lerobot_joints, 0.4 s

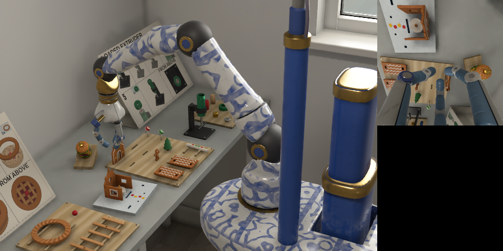R joints 3 34 4 87 -3 58 24, 578 -6 115, 2 -1 -100, 92 -38 2, 21, tips 0 -19 146, 16 9 146, -16 9 146. Torso joints 440. Base. Camera -475 1357 1085, 44 -76 -48, -88 -48 -4
{"j1.pos": 3.1, "j2.pos": 33.6, "j3.pos": 3.7, "j4.pos": 87.4, "j5.pos": -2.9, "j6.pos": 57.9, "j7.pos": 23.9, "grip.pos": 15, "thumb_x.pos": 0.0, "thumb_y.pos": -18.7, "thumb_z.pos": 146.4, "index_x.pos": 16.2, "index_y.pos": 9.4, "index_z.pos": 146.4, "middle_x.pos": -15.5, "middle_y.pos": 9.2, "middle_z.pos": 146.3, "t1.pos": 439.8, "forward.pos": 0.0, "left.pos": 0.0, "turn_left.pos": 0.0}

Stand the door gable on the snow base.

{"j1.pos": 10.0, "j2.pos": 41.0, "j3.pos": 6.5, "j4.pos": 75.1, "j5.pos": -5.9, "j6.pos": 64.3, "j7.pos": 2.7, "grip.pos": 15, "thumb_x.pos": 0.0, "thumb_y.pos": -18.7, "thumb_z.pos": 146.3, "index_x.pos": 15.6, "index_y.pos": 8.9, "index_z.pos": 146.3, "middle_x.pos": -15.2, "middle_y.pos": 8.9, "middle_z.pos": 146.3, "t1.pos": 439.8, "forward.pos": 0.2, "left.pos": -0.1, "turn_left.pos": 0.0}
